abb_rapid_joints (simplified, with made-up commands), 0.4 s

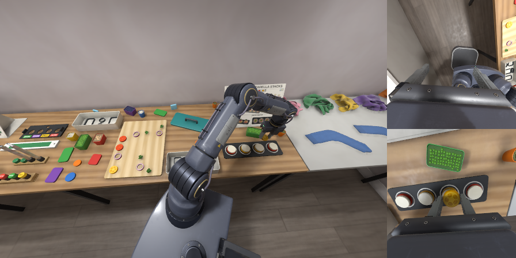R joints 114 43 -27 64 35 65 -76, -264 -646 871, 1 0 -100, -93 -36 -1, 43. L joints 68 -13 66 81 -8 103 -5, 333 270 1249, 0 0 -100, 0 -100 0, 110. Torso joints 517. Base. Head -70 52. Camera -5 -72 1523, 21 -58 -79, -94 -34 0
T_ROB_R: MoveAbsJ [114.5,42.9,-27.1,64.0,35.4,65.1,-75.8], v10, fine, tool0;
T_ROB_R: g_MoveTo 42.7;
T_ROB_L: MoveAbsJ [68.2,-13.3,65.9,81.3,-8.1,103.2,-4.7], v10, fine, tool0;
T_ROB_L: g_MoveTo 110.0;
Set_torso [516.5];
Set_base [0.0,0.0,0.0];
Set_head [-70.1,52.0];

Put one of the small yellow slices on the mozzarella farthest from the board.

T_ROB_R: MoveAbsJ [124.8,55.4,-25.3,42.9,37.3,72.9,-76.0], v300, fine, tool0;
T_ROB_R: g_MoveTo 42.2;
T_ROB_L: MoveAbsJ [68.2,-13.4,65.9,81.3,-8.1,103.1,-4.8], v10, fine, tool0;
Set_base [0.0,0.1,0.0];
Set_head [-70.0,51.9];
